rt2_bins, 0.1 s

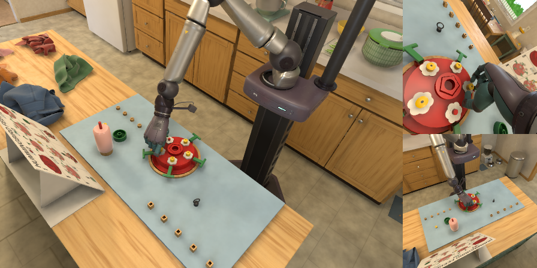R 523 -185 58, 2 -3 -100, 89 45 0, 14, tips 18 26 107, 17 67 108, 7 43 67, -10 41 58, -22 40 53. Base. Camera 987 322 843, -58 -41 -71, -64 76 9

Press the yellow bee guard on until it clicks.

0 128 128 129 128 128 128 223 128 128 128 128 128 128 128 129 129 128 127 129 128 127 128 128 128 128
